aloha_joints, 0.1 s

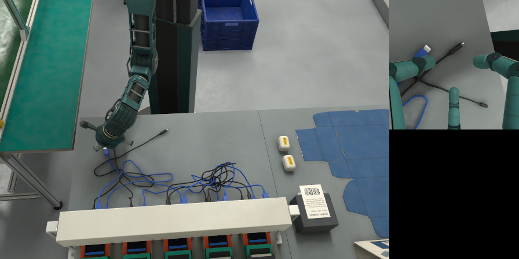R joints -12 5 99 -33 -93 -153, 376 -19 61, -37 -24 -90, -85 49 21, 64, tips 0 -40 147, 35 20 147, -35 20 147. Torso joints 735. Base. Camera 838 427 1086, -50 -15 -85, -35 94 4
[-0.217, 0.092, 1.728, -0.574, -1.630, -2.675, 0.43, 0.000, -0.040, 0.147, 0.035, 0.020, 0.147, -0.035, 0.020, 0.147, 0.735, 0.000, 0.000, 0.000]

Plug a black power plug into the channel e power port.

[-0.243, 0.109, 1.647, -0.594, -1.617, -2.719, 0.43, 0.000, -0.040, 0.147, 0.035, 0.020, 0.147, -0.035, 0.020, 0.147, 0.735, 0.000, 0.000, 0.000]
